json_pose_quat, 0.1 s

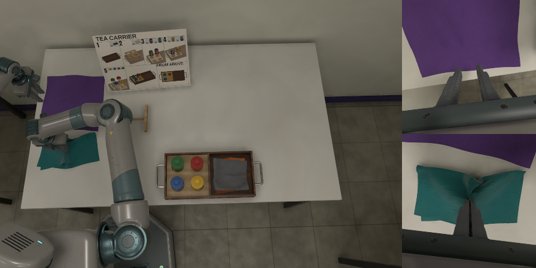R 522 122 52, 0 0 -100, -8 -100 0, 2. L 791 229 83, 0 0 -100, -99 12 0, 33. Base. Camera 60 -456 1417, 32 -4 -95, -12 -99 0
{"right": {"position": [0.522, 0.122, 0.052], "rotation": [0.001, 0.999, -0.042, -0.002], "gripper": 0.002}, "left": {"position": [0.791, 0.229, 0.083], "rotation": [0.002, 0.665, -0.747, 0.001], "gripper": 0.033}, "base": [0.000, 0.000, 0.000]}

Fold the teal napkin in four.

{"right": {"position": [0.522, 0.122, 0.038], "gripper": 0.004}}
